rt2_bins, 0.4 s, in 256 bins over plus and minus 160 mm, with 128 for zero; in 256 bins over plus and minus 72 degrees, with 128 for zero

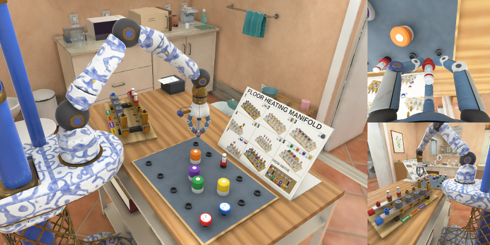R 539 -92 108, 1 1 -100, 58 81 2, 22, tips 0 -19 146, 16 9 146, -17 10 147. Base. Camera -97 -944 801, 47 71 -52, 84 -54 1

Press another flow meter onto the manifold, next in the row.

0 108 196 139 128 128 146 242 128 128 128 128 128 128 128 128 128 128 128 128
